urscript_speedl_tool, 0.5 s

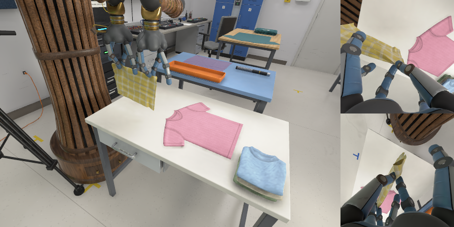R -220 298 835, 0 100 0, 73 0 68, 0, tips 0 -13 183, 116 0 177, 3 3 181, -116 0 177. L -66 298 747, 0 100 0, 73 -1 69, 0, tips 0 5 181, 115 0 177, 0 -12 180, -115 0 177. Base. Camera 1231, 4 57 82, 100 -6 0

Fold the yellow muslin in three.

speedl(in_tool([-0.013, -0.027, 0.039, 0.00, 0.00, 0.00]), a=5) # right
rq_move(255) # right
set_thumb([0.000, 0.000, 0.000]) # right
set_index([0.000, 0.000, 0.000]) # right
set_middle([0.000, 0.000, 0.000]) # right
set_ring([0.000, 0.000, 0.000]) # right
speedl(in_tool([-0.011, -0.027, 0.039, 0.00, 0.00, 0.00]), a=5) # left
rq_move(255) # left
set_thumb([0.000, 0.000, 0.000]) # left
set_index([0.000, 0.000, 0.000]) # left
set_middle([0.000, 0.000, 0.000]) # left
set_ring([0.000, 0.000, 0.000]) # left
set_base([0.000, 0.000, 0.000])
